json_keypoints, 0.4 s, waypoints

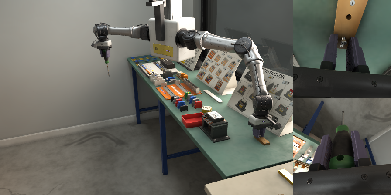R 419 -241 314, 0 0 -100, 49 -87 0, 31. L 187 813 25, 0 0 -100, 92 -39 0, 18. Base. Camera 1296 1376 763, -55 -73 -40, -78 62 -7
{"right": {"points": [418.4, -240.5, 434.2, 406.3, -218.2, 314.1, 431.2, -263.2, 314.3]}, "left": {"points": [186.3, 814.0, 144.5, 204.2, 805.9, 24.6, 169.1, 821.0, 24.5]}, "base": [0.0, 0.0, 0.000]}

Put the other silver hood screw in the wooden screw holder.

{"right": {"points": [418.5, -240.6, 434.8, 414.0, -232.0, 314.7, 423.7, -249.5, 314.8]}, "left": {"points": [186.4, 814.4, 146.7, 196.0, 809.9, 26.7, 177.6, 817.8, 26.6]}}
